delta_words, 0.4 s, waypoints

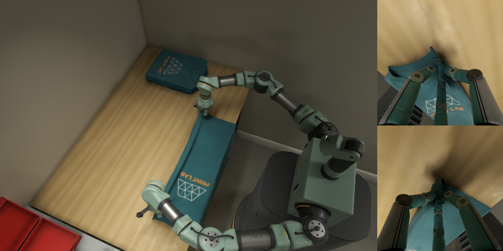R 59 1239 889, 0 100 0, 93 0 -37, 7, tips 0 -18 143, 8 -1 146, -8 -1 146. L -162 1238 341, -1 100 0, -93 -1 37, 5, tips 0 17 144, 8 -1 147, -6 1 146. Base. Camera 1297, -2 84 54, 100 3 0

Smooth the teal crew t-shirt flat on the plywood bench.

R right 0 tipaway 0 open 22t500521488i465486468m536484467 L down 1 tipaway 0 open 29t500476485i463518466m536517466 B538500500
